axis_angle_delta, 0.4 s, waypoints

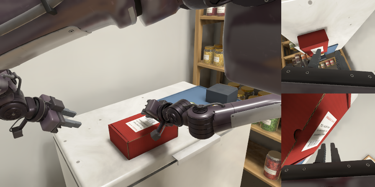R 522 7 969, 91 0 -41, 30 67 68, 12. L 560 268 1022, 27 -74 -61, 91 -1 40, 38. Base. Camera -77 398 1363, 78 -48 -40, -55 -84 -6

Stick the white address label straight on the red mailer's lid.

right position: 1.1 5.0 -2.0; rotation: -0.06 0.08 0.99 0.5
left position: 0.0 0.1 0.0
base: 0.0 0.0 0.0
